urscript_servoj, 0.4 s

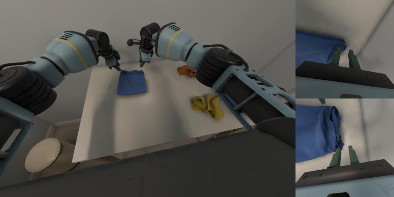R joints 112 9 -79 44 -103 69 -55, 739 -83 902, 33 20 -92, 94 -3 33, 25. L joints 114 5 -86 40 84 -66 -55, 739 62 895, 33 -20 -92, 95 5 32, 25. Torso joints 389. Base. Head -11 54. Camera 192 -15 1282, 57 -12 -81, -20 -98 0
servoj([1.9545, 0.1515, -1.3875, 0.7629, -1.7915, 1.2101, -0.9684]) # right
rq_move(198) # right
servoj([1.9889, 0.0935, -1.5072, 0.6961, 1.4617, -1.1550, -0.9528]) # left
rq_move(198) # left
set_torso([0.389])
set_base([0.000, 0.000, 0.0000])
set_head([-0.2003, 0.9479])

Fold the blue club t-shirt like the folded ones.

servoj([1.9779, 0.2499, -1.3641, 0.9531, -1.7218, 1.3580, -0.8903]) # right
rq_move(182) # right
servoj([2.0326, 0.2068, -1.5103, 0.9125, 1.5483, -1.2844, -0.8591]) # left
rq_move(181) # left
set_base([0.000, 0.000, -0.0001])
